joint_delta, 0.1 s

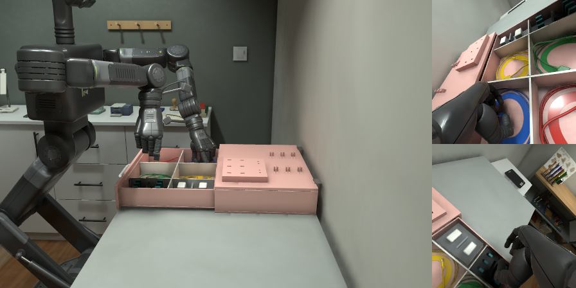R joints 110 59 -110 120 -99 98 -42, 398 -299 964, -4 26 -96, 17 -95 -26, 15, tips 18 26 107, 17 68 108, 6 44 74, -10 40 66, -21 39 59. L joints 95 16 -123 92 -115 29 -138, 478 -25 823, -2 6 -100, -61 79 6, 12, tips 18 -28 106, 17 -66 108, 7 -44 73, -9 -40 64, -22 -40 57. Torso joints 297. Base. Camera 671 -1286 1324, -10 95 -31, 99 11 0

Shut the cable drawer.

Rt500500500i500500500m500500499r500500500l500500500 L518496498502543508476501t500500500i500500500m500500500r499499502l500500501 B500500500
